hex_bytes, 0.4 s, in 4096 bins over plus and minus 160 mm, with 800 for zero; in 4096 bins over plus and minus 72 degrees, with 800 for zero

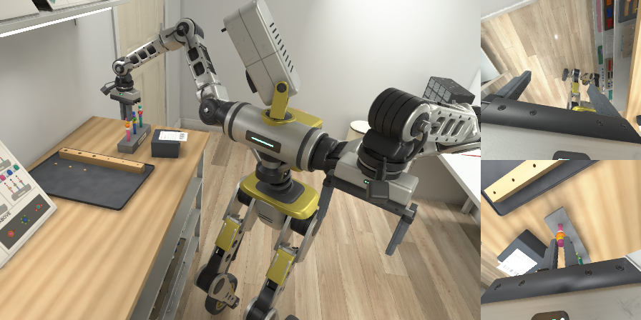R -402 595 1241, 0 100 0, -91 0 40, 13. L 232 368 418, 0 100 0, -81 0 58, 110. Base. Camera 742, 5 52 85, 99 -10 0

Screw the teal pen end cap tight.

8227F6800800800800E9F800800800800800800000800800800
